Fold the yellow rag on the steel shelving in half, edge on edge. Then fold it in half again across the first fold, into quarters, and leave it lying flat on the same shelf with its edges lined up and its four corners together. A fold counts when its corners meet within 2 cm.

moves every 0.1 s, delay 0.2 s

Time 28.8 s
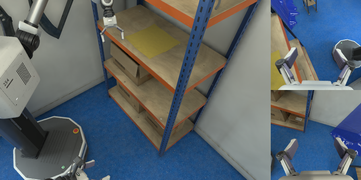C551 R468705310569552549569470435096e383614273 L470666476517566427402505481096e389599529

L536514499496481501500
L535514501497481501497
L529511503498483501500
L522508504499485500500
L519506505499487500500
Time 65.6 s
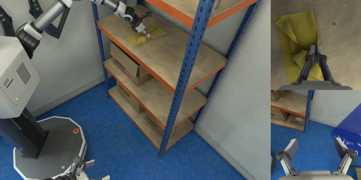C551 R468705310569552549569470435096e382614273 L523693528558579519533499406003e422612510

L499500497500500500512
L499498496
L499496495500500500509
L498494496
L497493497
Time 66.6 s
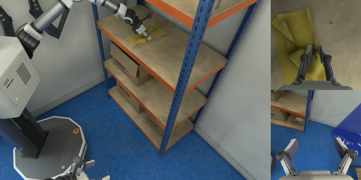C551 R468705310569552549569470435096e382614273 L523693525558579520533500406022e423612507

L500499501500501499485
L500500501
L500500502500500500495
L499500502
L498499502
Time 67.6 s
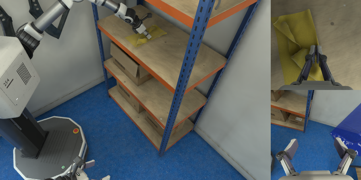C551 R468705310569552549569470435096e382614273 L524693527558579520532500405002e422612508

hold
hold
hold
hold
L495495501500495500500
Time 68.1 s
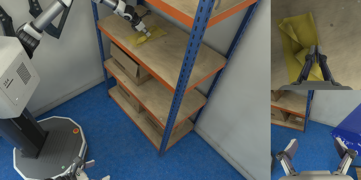C551 R468705310569552549569470435096e383614273 L522689527558579520532500405002e420610509

L491492502500490500500
L489490503500487500500
L489491503500486500500
L488492504500484501500
L487494504500482501500
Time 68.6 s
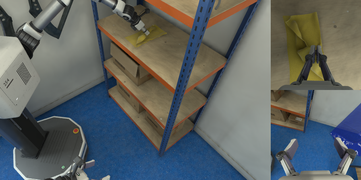C551 R468705310569552549569470435096e382614273 L520686528555579527544500410002e419608508

L486495504500481501500
L486495504500481501500
L486495504500482501500
L486496504500482501500
L486499504500482501500
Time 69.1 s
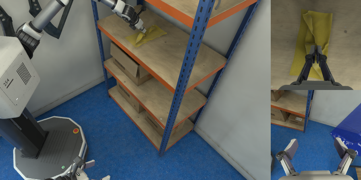C551 R468705310569552549569470435096e383614273 L514683530544580542570500428002e419605504

L486501504500481501500
L486503504500481500500
L486503504499482500500
L486503504499482500500
L486503504499481501500
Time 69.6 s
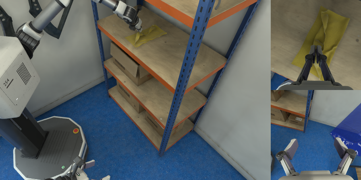C551 R468705310569552549569470435096e383614273 L507684532528580553588500453002e421604500

L486506505500481501500
L485509505500480501500
L485510505499480500500
L484510505499479500500
L485511505499480500500
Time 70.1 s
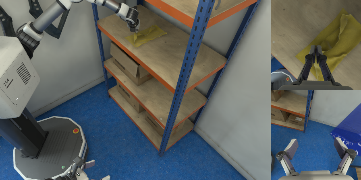C551 R468705310569552549569470434096e382614273 L501687534509581558599500485002e424607498

L487511504500483500500
L491507502500489500500
hold
L498500500
hold
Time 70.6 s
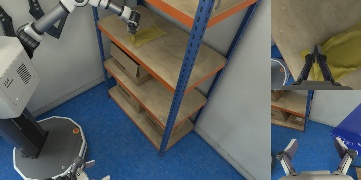C551 R468705310569552549569470435096e382614273 L495692536493581558599500512002e428612498

hold
hold
hold
L500499500
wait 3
L498501501499500500523
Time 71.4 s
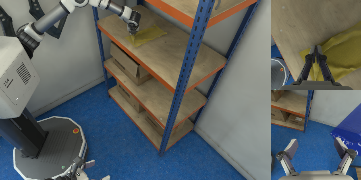C551 R468705310569552549569470435096e382614273 L496692536493582558599500512002e428613497

L497502501
L496503500
L494503499
L489502498
L484501497
L480501496
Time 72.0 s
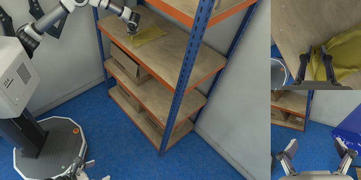C551 R468705310569552549569470435096e382614273 L494693536493582557599500512025e428612498

L479501496
L480502496
L482503497
L485503497
L487502498
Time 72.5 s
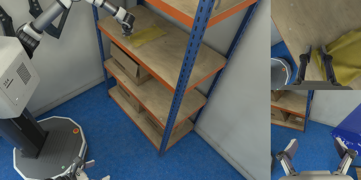C551 R468705310569552550569470435096e382614273 L486694534494582557599500512025e423607501

L489502498
L491499499
L494490499
L498480499500501500515
L509472498502506500500
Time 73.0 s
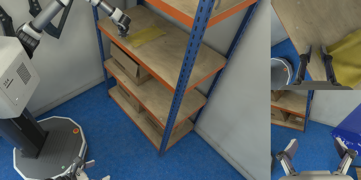C551 R468705310569552550569470435096e383614273 L480696532494582557599500512025e419605504

L521470497505512499529
L531473495507516499500
L535479494507517499516
L538482494507517499500
L539484494507517499511
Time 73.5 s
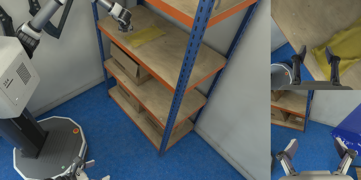C551 R468705310569552549569470435096e383614273 L487684531502579561600499498054e418600499

L540485494506517498500
L539487494506517498500
L533489495505515498500
L525492496505512499500
L514495498503507499500
